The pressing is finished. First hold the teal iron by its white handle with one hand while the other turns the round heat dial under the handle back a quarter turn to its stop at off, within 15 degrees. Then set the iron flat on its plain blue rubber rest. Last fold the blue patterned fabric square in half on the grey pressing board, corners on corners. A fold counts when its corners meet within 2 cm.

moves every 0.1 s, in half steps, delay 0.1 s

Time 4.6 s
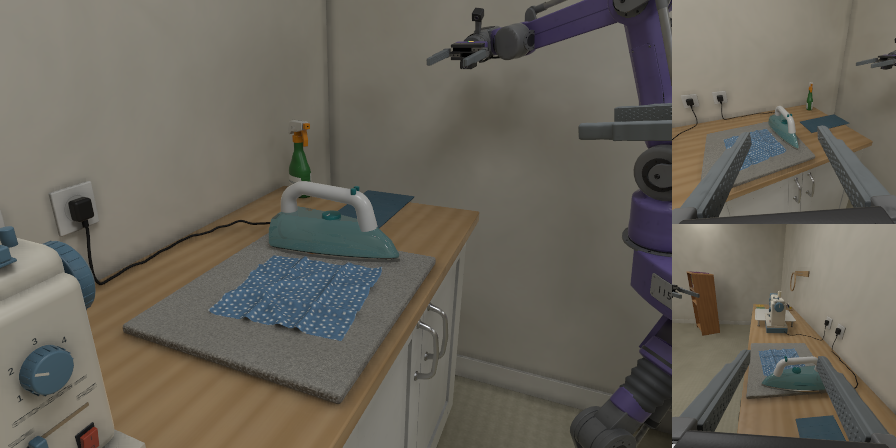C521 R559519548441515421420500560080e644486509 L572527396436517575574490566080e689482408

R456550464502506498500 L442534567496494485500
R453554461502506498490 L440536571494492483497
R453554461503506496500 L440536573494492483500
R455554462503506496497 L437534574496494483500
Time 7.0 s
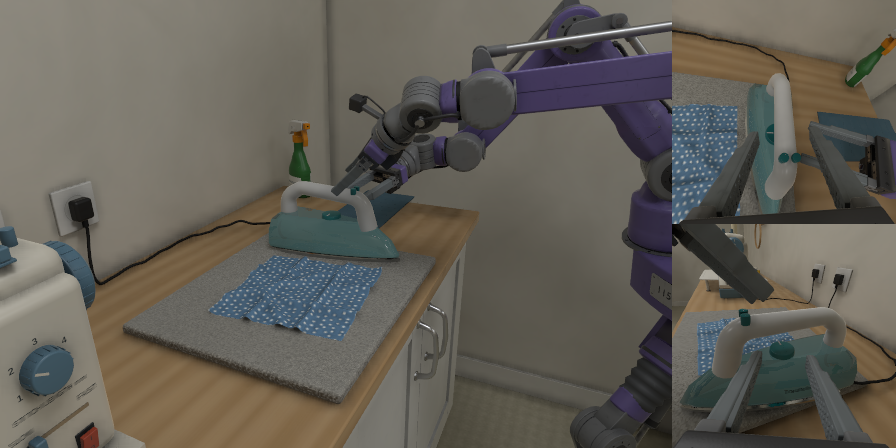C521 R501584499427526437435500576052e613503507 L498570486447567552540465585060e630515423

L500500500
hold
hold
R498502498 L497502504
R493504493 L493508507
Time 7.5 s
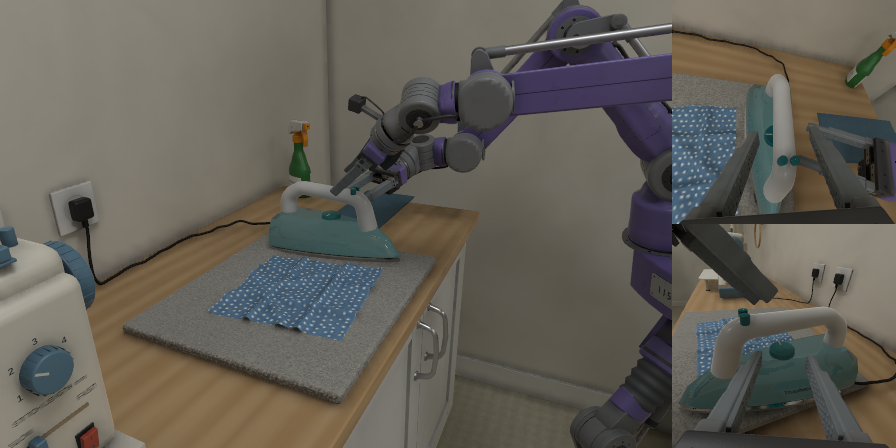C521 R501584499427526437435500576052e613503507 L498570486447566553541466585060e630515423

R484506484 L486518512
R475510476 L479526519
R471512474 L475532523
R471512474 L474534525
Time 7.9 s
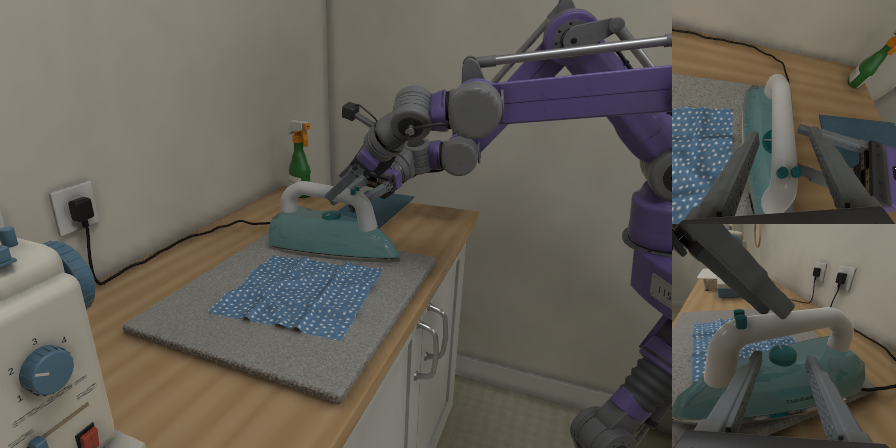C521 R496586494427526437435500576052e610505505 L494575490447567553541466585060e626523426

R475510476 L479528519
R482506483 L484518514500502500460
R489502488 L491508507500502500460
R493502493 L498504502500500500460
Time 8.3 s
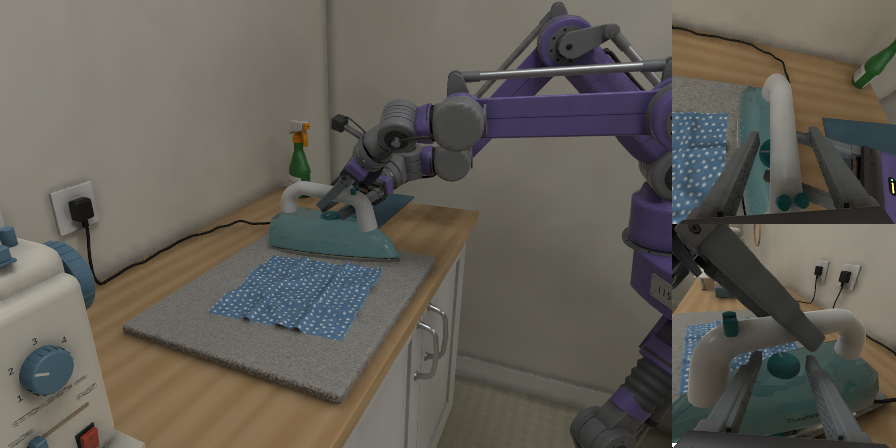C521 R492588490427526437435500576052e608507504 L490580493448567553541466584044e622531429

L500500500500498500460
R498502498 L500500500500500500470
R498500500500500500482
hold
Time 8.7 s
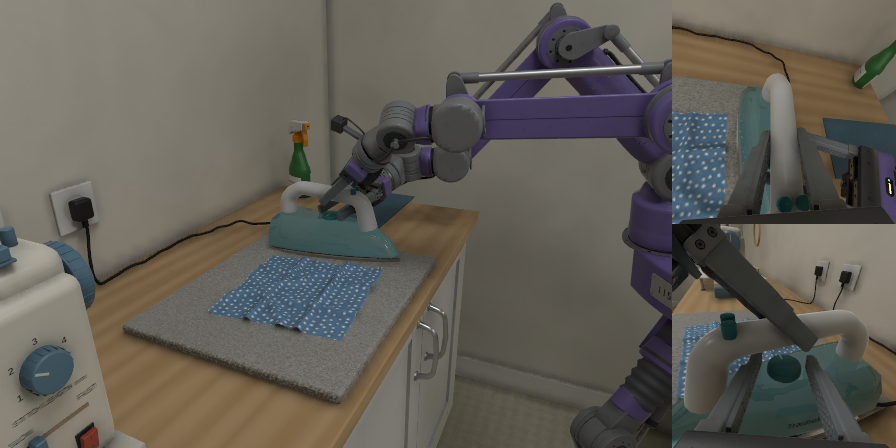C521 R491588490427526437435500576052e607507504 L490580493447567553541466584029e622531429

R500500500
hold
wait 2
R500502498500494500490
R500500498500486500500
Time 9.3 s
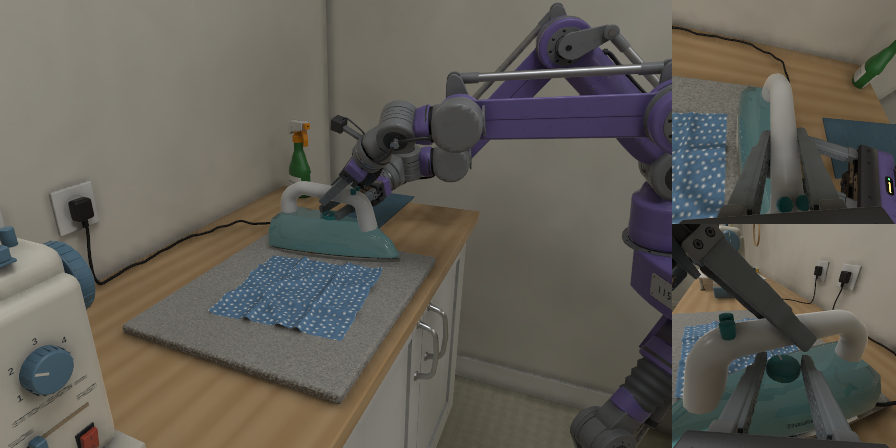C521 R491588490427526437435500576040e607508504 L490580493447567553541466584029e622531429

R502500498500476500500
R502500498500468500500
R502500498500462500500
R502500498500462500500
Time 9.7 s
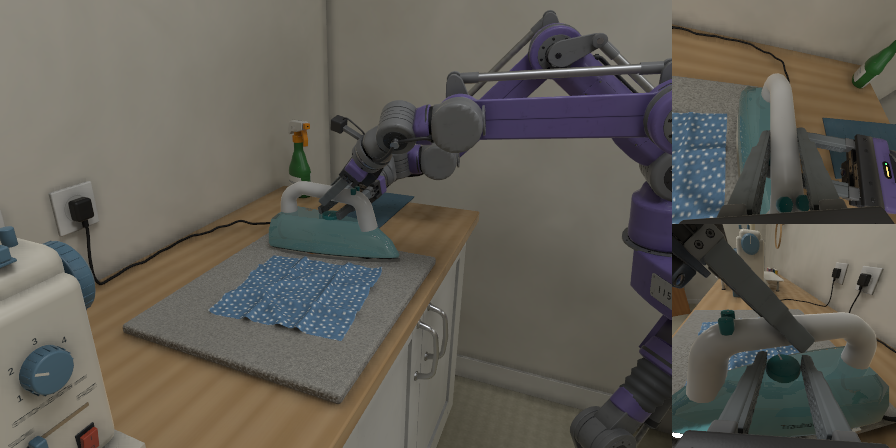C521 R491588490441526424421500561040e603514509 L490580493448567553542466584029e622531429

R502500498500464500500
R502500498500464500500
R502500498500464500500
R502500498498464500500
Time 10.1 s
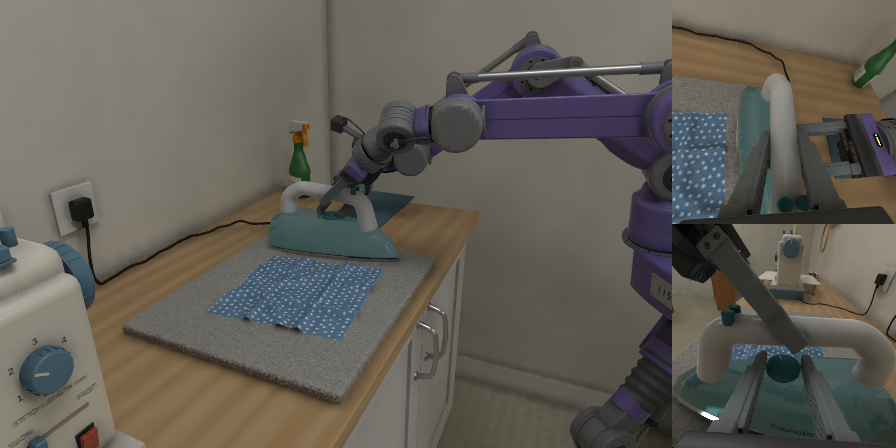C521 R492588490466527410407500536040e596525513 L490580493448567553542466584029e622531429

R500500498498464500500
R500500498500466500500
R500500498500474500500
R500500498498484500512
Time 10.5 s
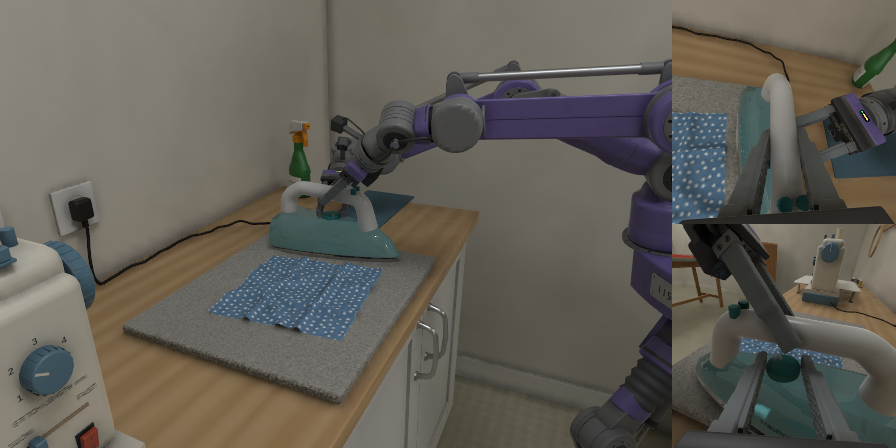C521 R493588489491526404400500509040e590541516 L490580493448567553542466584029e622531429

R500500500498492500500
hold
hold
R498500500500502500500
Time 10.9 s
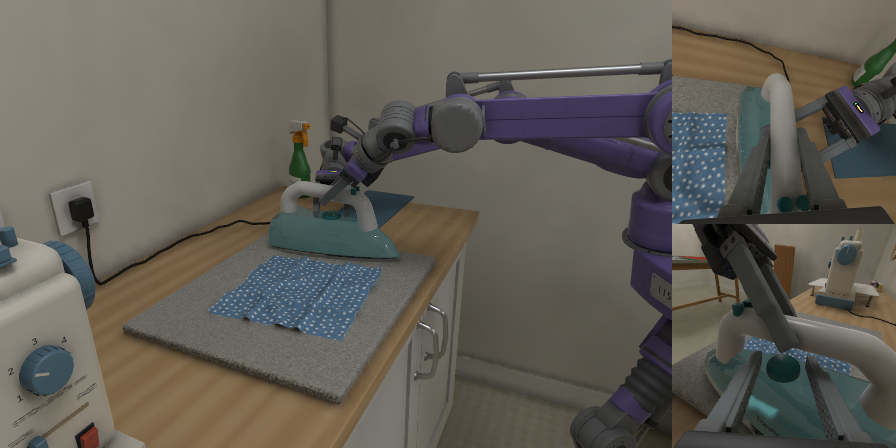C521 R493588489497526403400500503052e589544516 L490580493448567553542466584029e622531429

R498500500500508500500
R498502500500516500500
R498502500500526500500
R498500500500534500500
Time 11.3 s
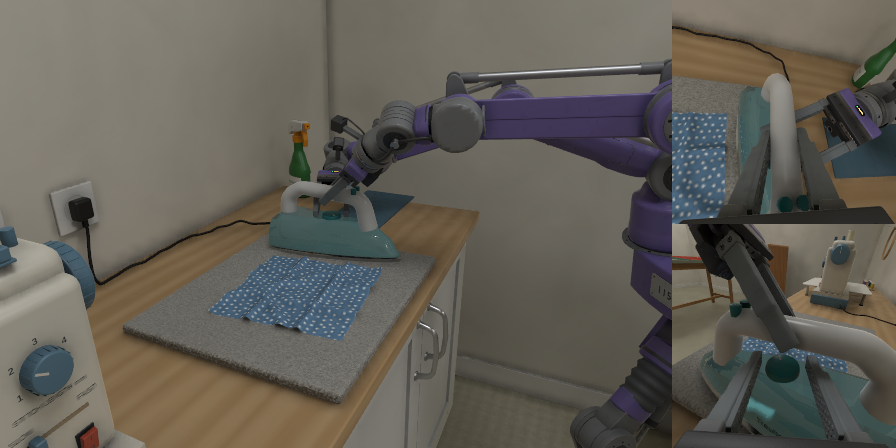C521 R492588489488526404401500512052e592536515 L490580493448567553542466584029e622531429

R498500502502536500500
R498500502502536500500
R498500500500536500500
R498500500500536500500
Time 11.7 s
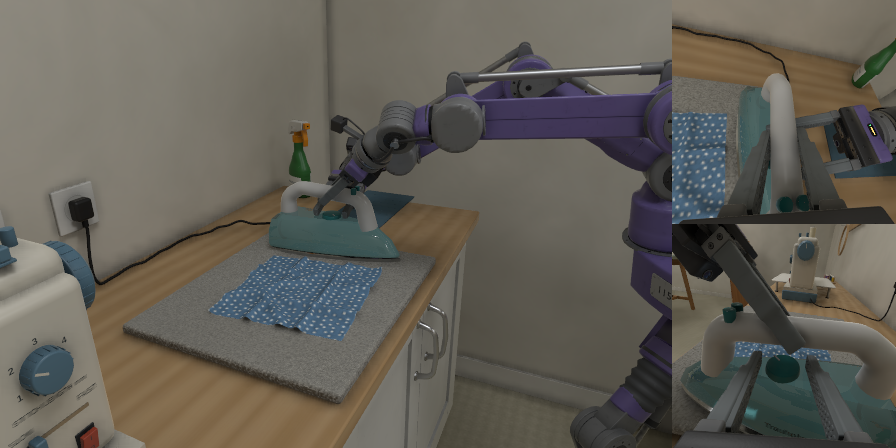C521 R492588489463526411408500538052e598521512 L490580493448567553542466584029e622531429

R498500500500536498500
R498500502500536498500
R498500502500536500500
R498500502500536500500
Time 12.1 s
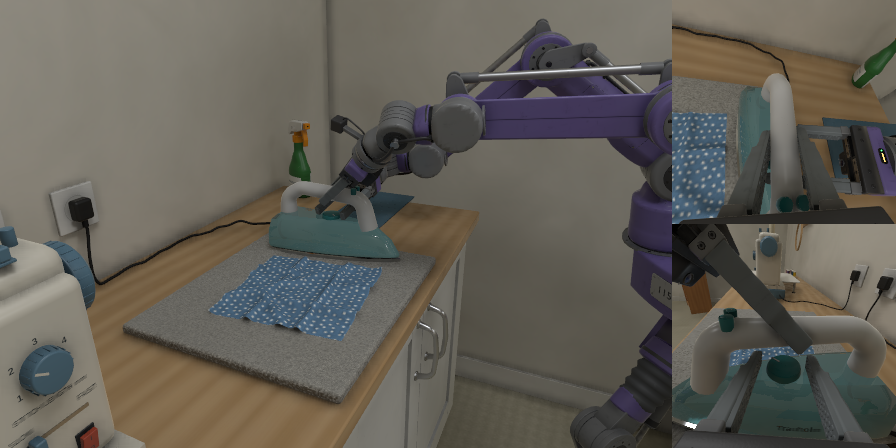C521 R491588490440526424421500562052e604512507 L490580493448567553542466584029e622531429

R498500502500530500500
R500500502502520500500
R500500502500510500500
R500500500500504500500
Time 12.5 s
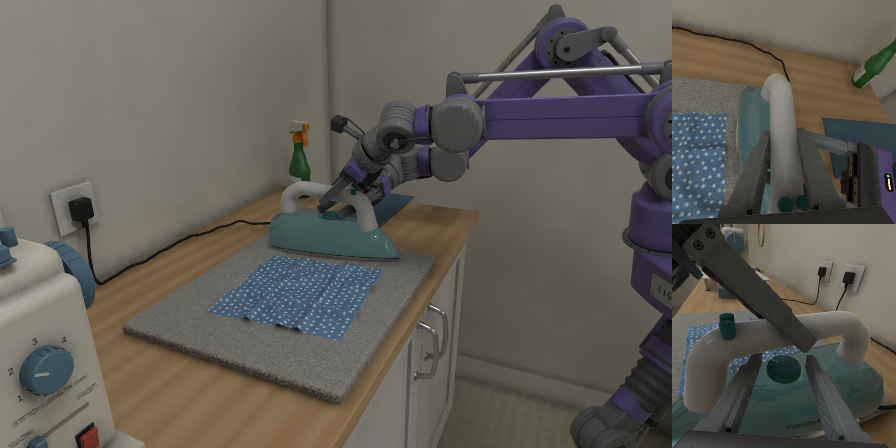C521 R491588490427526436434500575052e607508504 L490580493448567553542466584029e622531429

hold
R500500500500500500482
hold
hold
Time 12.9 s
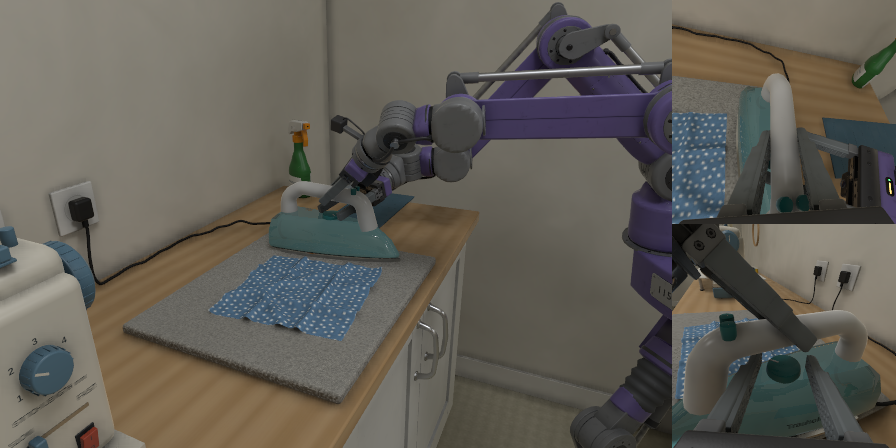C521 R491588490426526438436500577048e608507504 L490580493448567553542466584029e622531429

hold
R500502498500498500500
R500502498500492500500
R500502498500486500490
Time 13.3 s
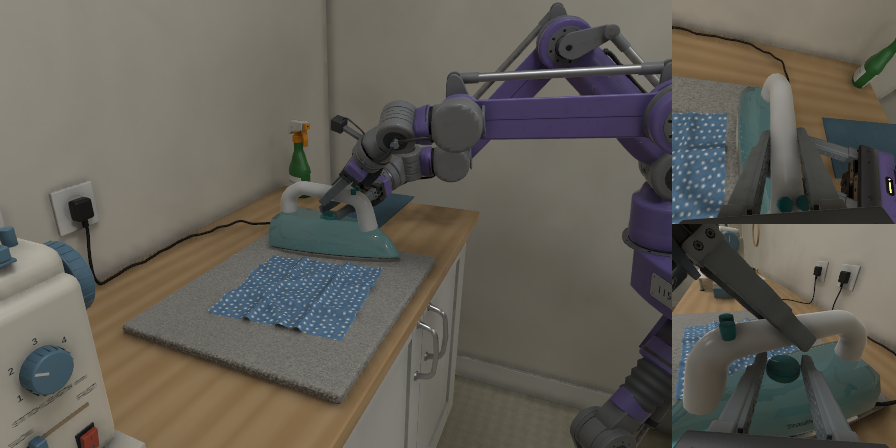C521 R491588490426526437435500576040e607507504 L490580493448567553542466584029e622531429

R500502498500476500500
R500502498500468500500
R502500498500464500500
R502500498500462500500
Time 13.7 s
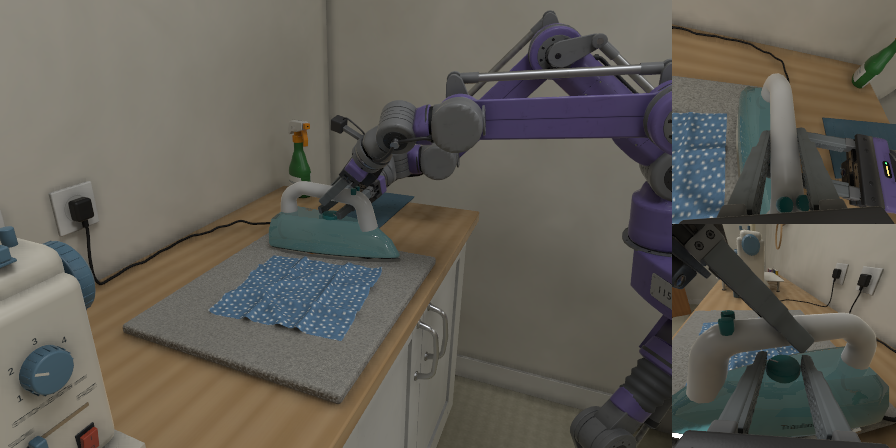C521 R492588490441526424421500561040e603514509 L490580493448567553542466584029e622531429

R502500498500462500500
R502500498500464500500
R502500498500464500500
R502500498500464500500
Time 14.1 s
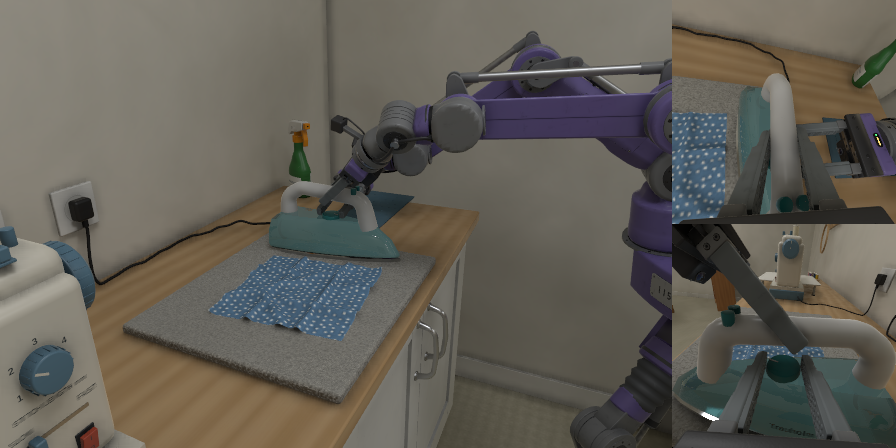C521 R492588490465526410407500536040e596525513 L490580493448567553542466584029e622531429

R500500498500464500500
R500500498500466500500
R500500498498474500500
R500500498498482500512
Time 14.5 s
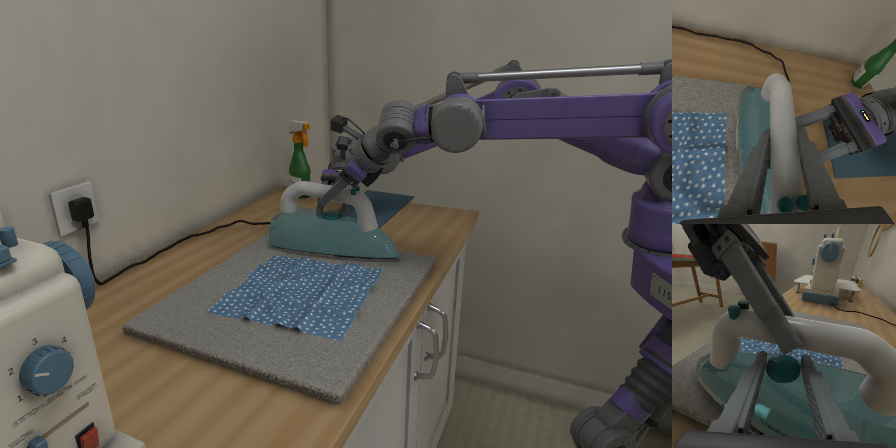C521 R492588489490526404401500510040e590540516 L490580493447567553541466584029e622530429

hold
hold
hold
hold
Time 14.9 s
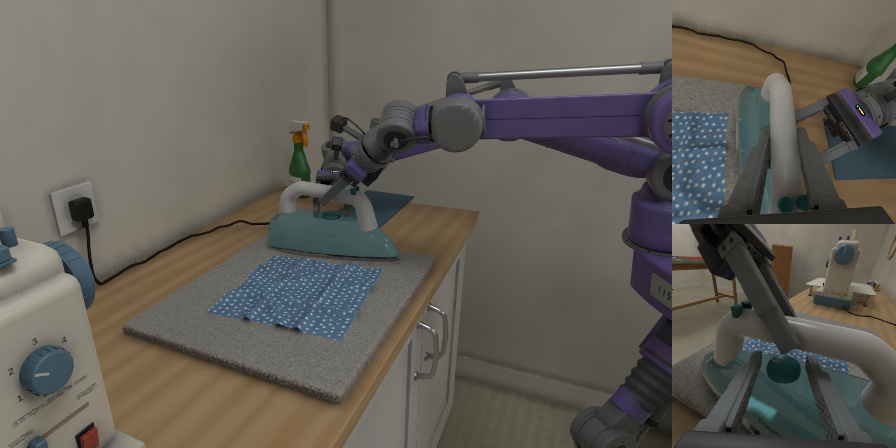C521 R493588489496526403400500505052e589543516 L490580493447567552540466585029e622531429

hold
R500496514500502500500 L502500500500502500526
R500492530504504501500
R499490548514508504500 L502496500
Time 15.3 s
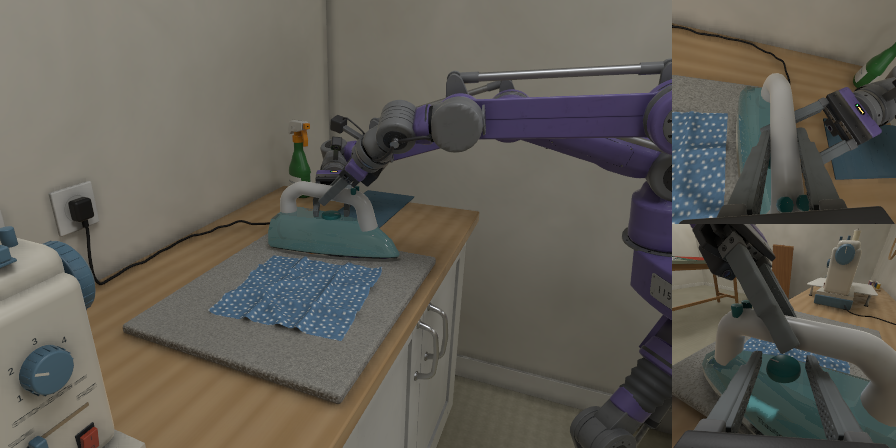C521 R492588491495526404400500505052e590543517 L490580493447567552540466585032e622531429

R498486556527510506503 L502492498
R498484556539508507500 L505486495
R499480548547502508504 L507478493
R500474542551498509500 L512464487
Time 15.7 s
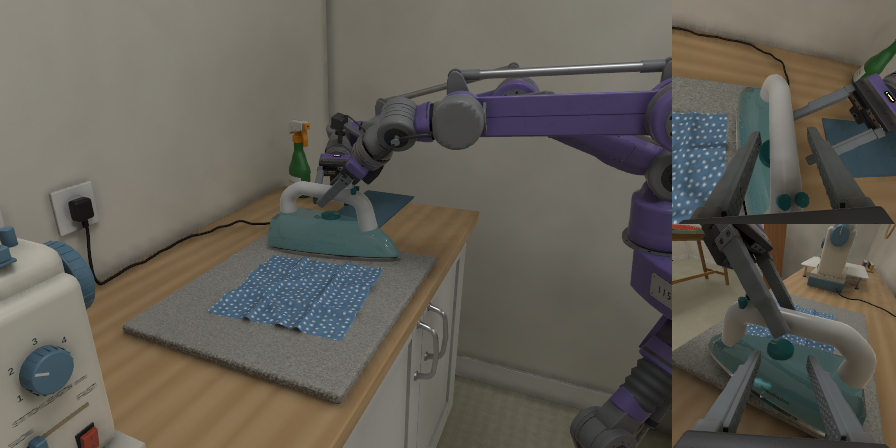C521 R492585502489543410401495510055e593535518 L491578493447567553541466584055e622529429

R501468534551494509500 L517452480
R503462523551488509500 L528448457496500499500
R502460514549484509503 L535452434492502501500
R504460503547480508500 L540474417486506500500
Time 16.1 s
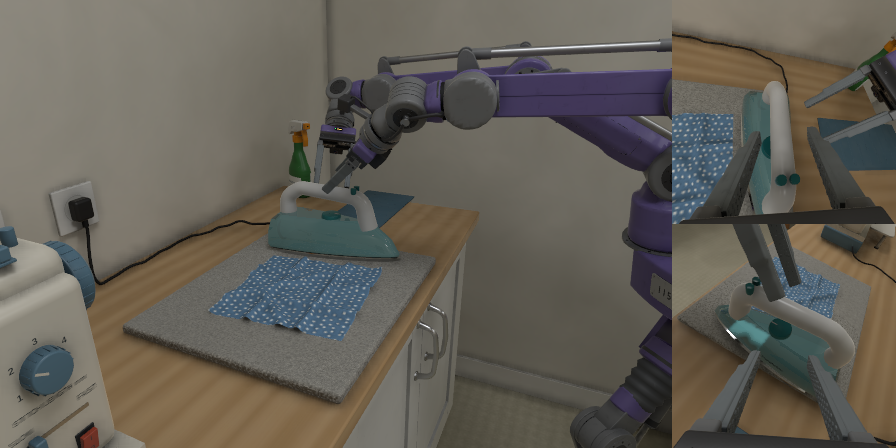C521 R493577510489576436401485499059e597523513 L496567486448568551541467585055e629516423

R503464494547476508500 L541500407478508497500
R504470484545472510500 L537520404474508496500
R505478476541470510503 L535530404474508498500
R506486473539468509500 L535534404474508498500
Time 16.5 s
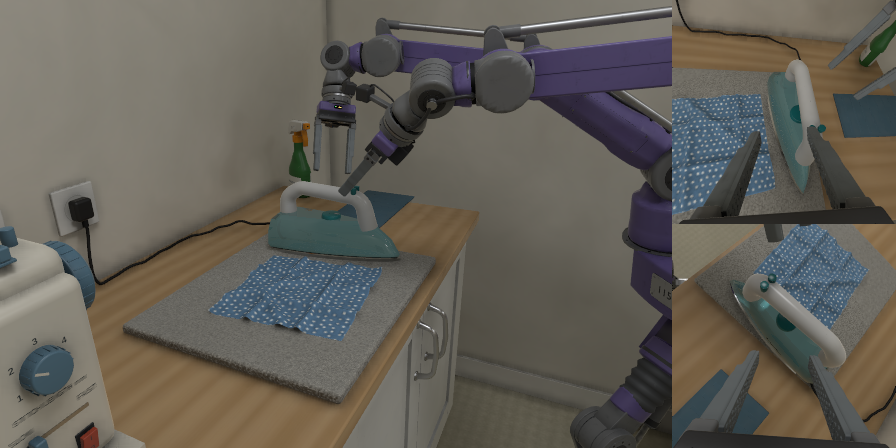C521 R493570509493591460404482478059e598520507 L503567468450575544545479587055e635508418

R504492468539466509500 L533536404472508496500
R504498468539464509500 L533534406474506496500
R504502468537464509500 L530530413476506499500
R504502468535464511500 L525522435482506498500
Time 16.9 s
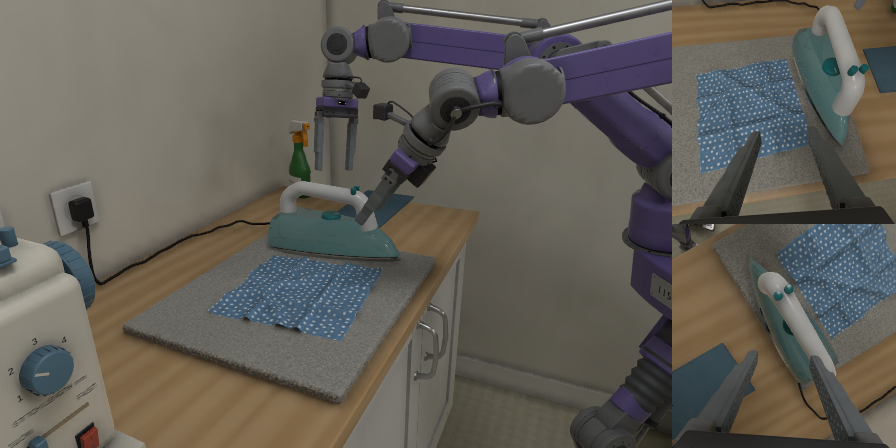C521 R494568501492599490417488446062e603511495 L511576444454583530550497586055e642501411

R502502470535462511500 L516514460488504498500
R502502470535462511500 L507506481
R500502470535462511500 L501502496
R500502470533464511500
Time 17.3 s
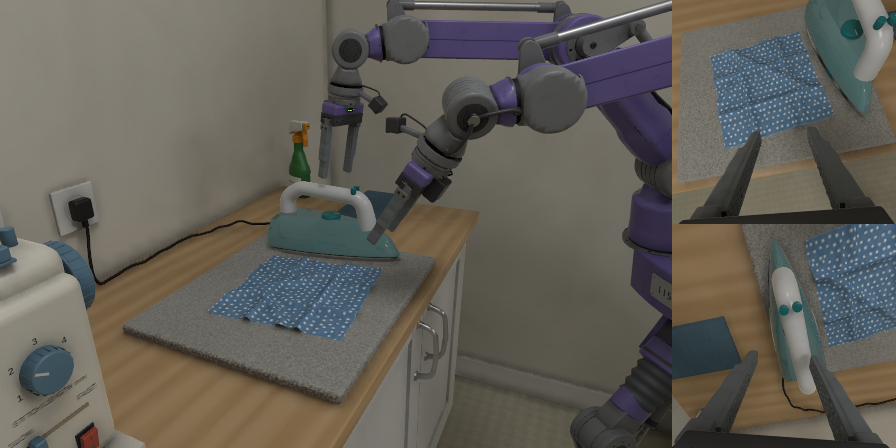C521 R495569495485598510434498425062e608506489 L514578437455586525553503585055e643500410

R500500472529466510500
R501500478523474507500
R502500486516484504500
hold
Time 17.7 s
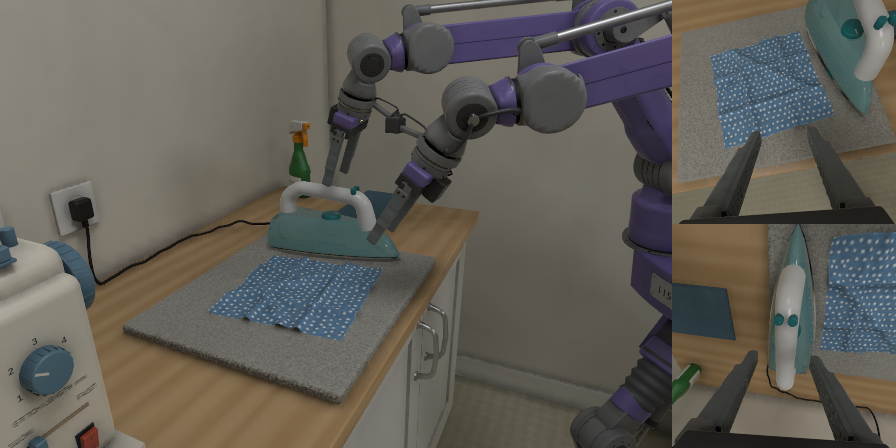C521 R495569489474593526454512412062e614500484 L514578437455586525553503585055e643500410

hold
R500500500500500500500
hold
R500502500
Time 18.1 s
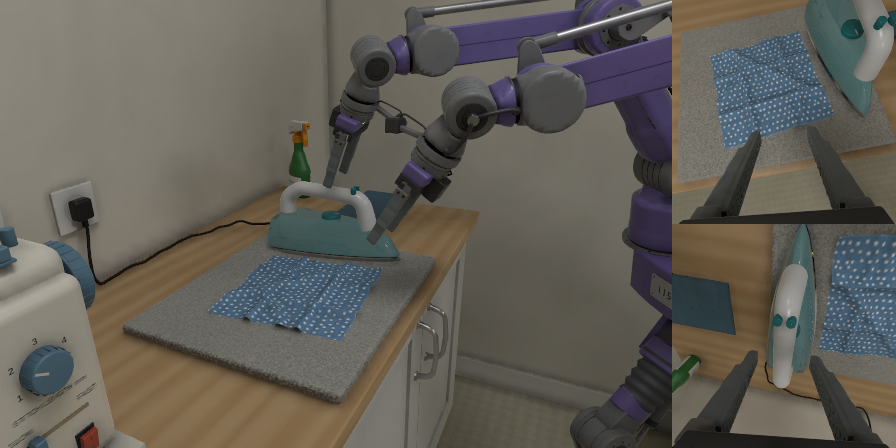C521 R495569489472592528457514411062e615500483 L514578437455586525553503585055e643500410

R498508502
R495516505500498500500
R491528509
R486540512500496500500
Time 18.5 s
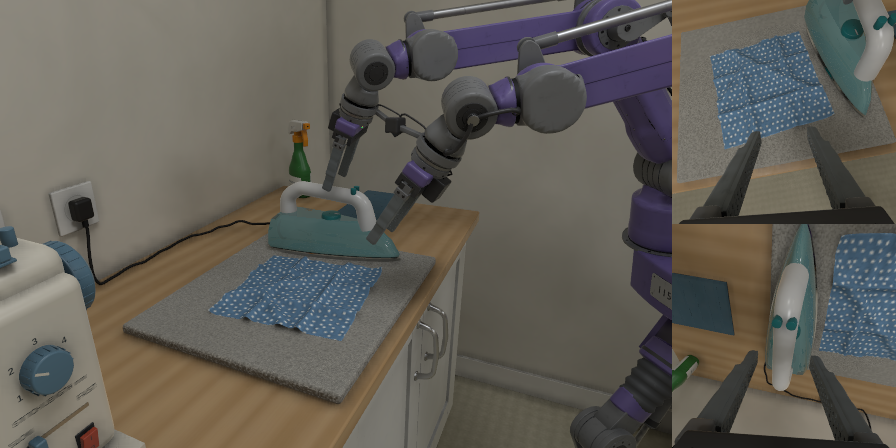C521 R494572490472592528457514411062e614501484 L514578437455586525553503585055e643500410

R484544514
R486544514
R488534511
R493520507
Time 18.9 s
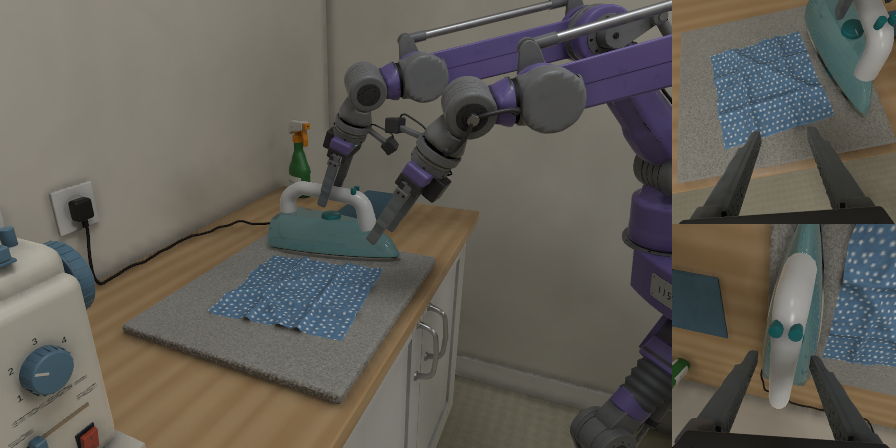C521 R491581492471592528459514410062e611504484 L514578437455586525553503585055e643500410

R497508504
hold
R500500500500500500460
R500500500500500500460
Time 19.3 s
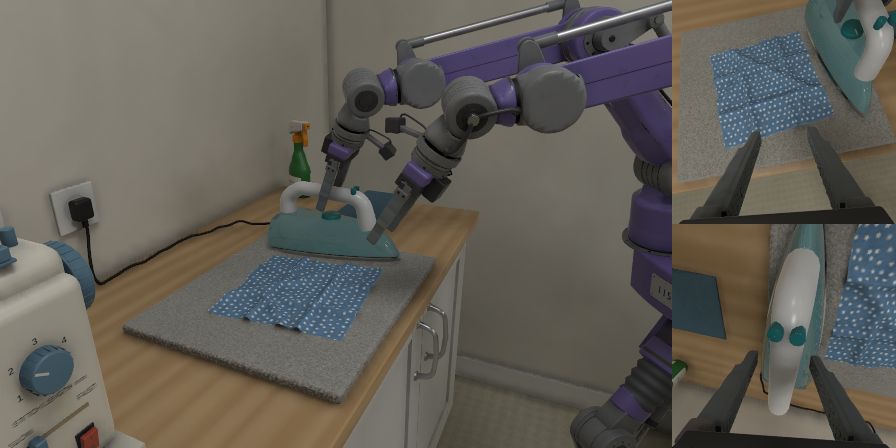C521 R491583493471592528459514410062e610504484 L514578437455586525553503585055e643500410

R500500500500500500460
R500500500500500500460
R500500500500500500468
hold
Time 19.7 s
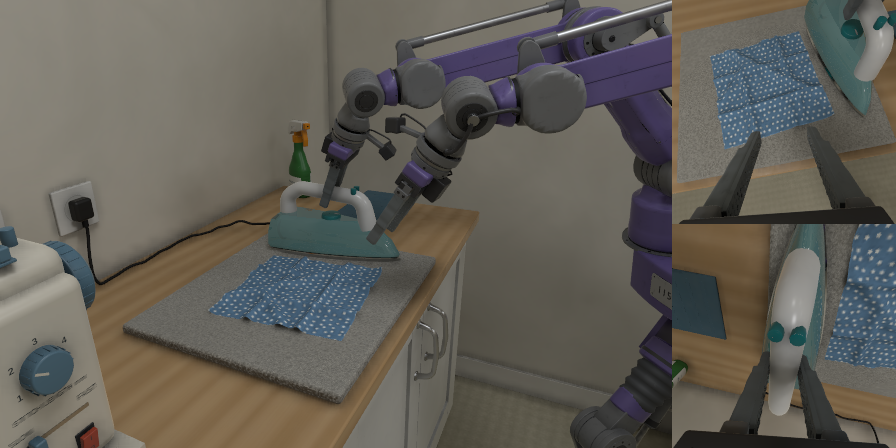C521 R491583493471592528459514410029e610504484 L514578437455586525553503585055e643500410

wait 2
R500490498
R500478500
R501458504
R507446509
R511446512
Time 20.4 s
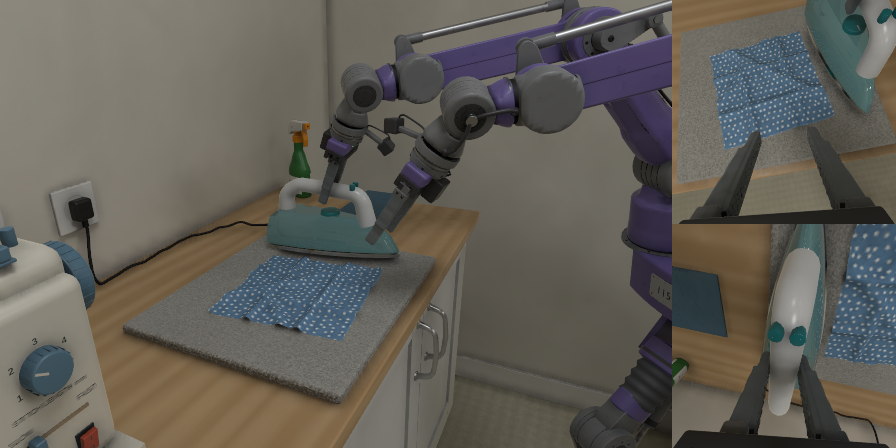C521 R490578494472592527459514410029e611503485 L514578437455586525553503585055e643500410

R509464511
R505482507
hold
hold
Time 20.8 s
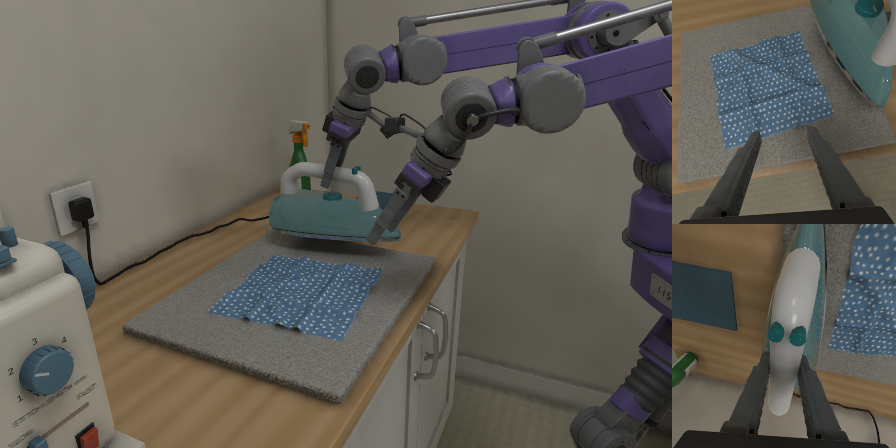C521 R491573496472592528459514410029e613502486 L514578437455586525553503585055e643500410

hold
R502492498
R502492500500498500500
R505492507500494500500
R508492515500490500500
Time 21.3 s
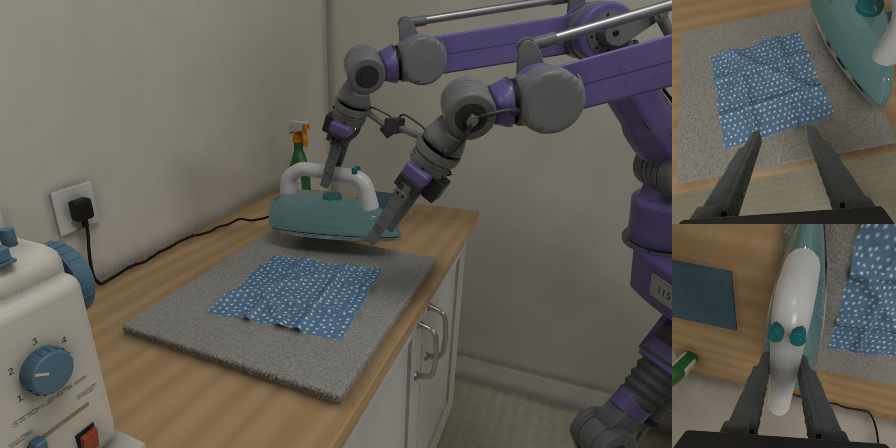C521 R492573496471592527461514409029e613501486 L514578437455586525553503585055e643500410

R512490530500480500500
R516490543502470500500
R520492549502466500500
R519492551500466500500
